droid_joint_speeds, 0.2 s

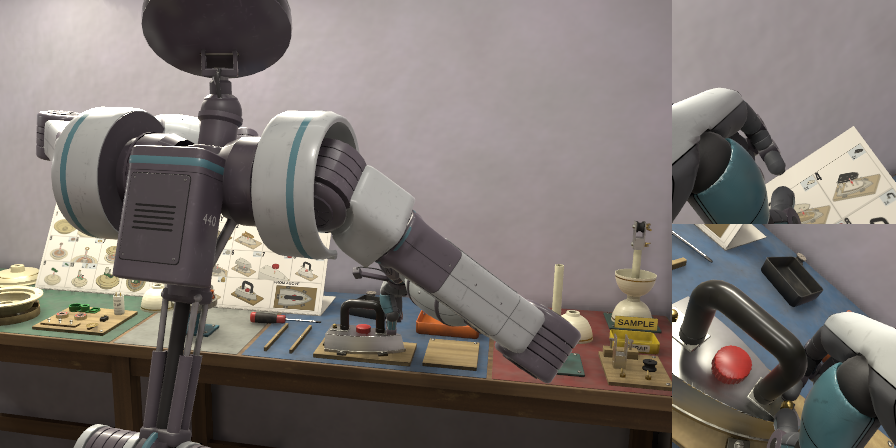R joints 51 46 -48 117 31 -72 39, 640 -158 59, -1 -3 -100, 96 27 -1, 2, tips 25 41 132, 27 73 135, 9 54 90. L joints 117 54 -101 106 37 -56 74, 848 245 344, 37 2 -93, -93 -4 -37, 5, tips 25 -40 134, 26 -77 136, 9 -54 92. Torso joints 507. Base. Camera -988 -625 677, 92 35 -20, 35 -93 0

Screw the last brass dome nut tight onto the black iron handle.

[0.34, 0.28, -0.27, -0.31, 1.35, 0.80, -1.79, 1.00, -0.003, -0.007, -0.001, 0.000, 0.000, 0.000, 0.000, 0.000, 0.000, 0.00, 0.00, 0.00, 0.01, -0.01, -0.01, 0.01, 0.96, 0.000, 0.000, 0.000, 0.000, 0.000, 0.000, 0.000, 0.000, 0.000, 0.002, 0.000, 0.000, 0.00]
